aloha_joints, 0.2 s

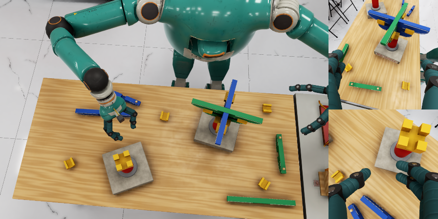R joints 55 86 -13 118 -88 77 -87, 501 -283 183, 37 31 -88, 67 -74 2, 42, tips 0 -30 145, 12 29 147, -12 29 146. L joints 42 70 26 111 -60 97 -125, 418 281 290, 16 -75 -64, -98 -18 -4, 126, tips 0 75 145, 12 -74 147, -12 -74 147. Torso joints 406. Base. Camera 797 -114 1168, -36 -4 -93, -8 100 -1
[0.739, 1.230, 0.446, 1.932, -1.052, 1.690, -2.176, 1.00, 0.000, 0.075, 0.145, 0.012, -0.074, 0.147, -0.012, -0.074, 0.147, 0.958, 1.506, -0.229, 2.058, -1.528, 1.340, -1.513, 0.33, 0.000, -0.030, 0.145, 0.012, 0.029, 0.147, -0.012, 0.029, 0.146, 0.406, 0.000, 0.000, 0.000]

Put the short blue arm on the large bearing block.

[0.734, 1.226, 0.442, 1.933, -1.056, 1.690, -2.179, 1.00, 0.000, 0.075, 0.145, 0.012, -0.074, 0.147, -0.012, -0.074, 0.147, 0.668, 1.598, -0.056, 2.158, -1.448, 1.217, -1.656, 0.29, 0.000, -0.026, 0.145, 0.012, 0.027, 0.146, -0.012, 0.027, 0.146, 0.407, 0.000, 0.000, 0.000]
